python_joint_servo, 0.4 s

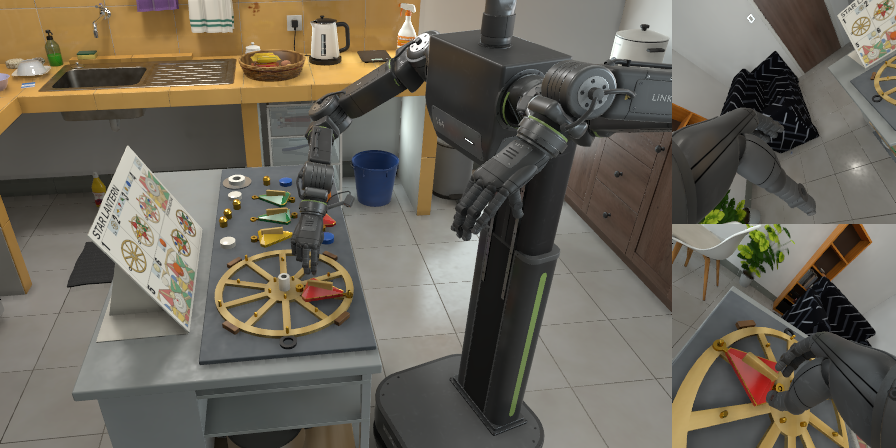R joints 47 36 -77 105 43 -46 16, 458 -17 77, 4 5 -100, 57 82 6, 26, tips 13 20 104, 20 59 105, 6 59 105, -8 34 55, -18 32 50. L joints 56 119 -39 124 105 -61 16, 358 433 426, 0 0 -100, -100 0 0, 81, tips 13 10 103, 18 -89 104, 3 -90 105, -11 -90 102, -24 -88 86. Torso joints 853. Base. Camera 810 972 830, -33 -79 -52, -92 38 0
right.servo_j([0.825, 0.637, -1.351, 1.837, 0.758, -0.795, 0.275])
right.gripper.move(0.026)
right.move_thumb(0.013, 0.020, 0.104)
right.move_index(0.020, 0.059, 0.105)
right.move_middle(0.006, 0.059, 0.105)
right.move_ring(-0.008, 0.034, 0.055)
right.move_little(-0.018, 0.032, 0.050)
left.servo_j([0.969, 2.076, -0.676, 2.169, 1.832, -1.068, 0.282])
left.gripper.move(0.081)
left.move_thumb(0.013, 0.010, 0.103)
left.move_index(0.018, -0.089, 0.104)
left.move_middle(0.003, -0.090, 0.105)
left.move_ring(-0.011, -0.090, 0.102)
left.move_little(-0.024, -0.088, 0.086)
torso.move(0.853)
base.move(0.000, 0.000, 0.000)

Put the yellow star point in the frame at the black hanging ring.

right.servo_j([0.921, 0.965, -1.383, 1.751, 1.561, -0.661, -0.639])
right.move_little(-0.018, 0.032, 0.049)
left.servo_j([0.970, 2.076, -0.677, 2.168, 1.832, -1.068, 0.280])
